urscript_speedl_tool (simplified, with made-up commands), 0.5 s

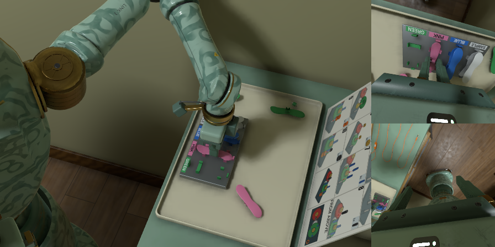R -288 819 336, 0 100 0, -88 0 -48, 110. L 67 1050 751, 0 100 0, 32 0 95, 16. Base. Camera 1096, 0 79 62, 100 0 0

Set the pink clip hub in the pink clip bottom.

right: speedl(in_tool([0.000, 0.000, 0.000, 0.00, 0.00, 0.00]), a=5)
right: rq_move(0)
left: speedl(in_tool([0.000, -0.001, 0.008, 0.00, 0.00, -0.02]), a=5)
left: rq_move(183)
set_base([0.000, 0.000, 0.000])
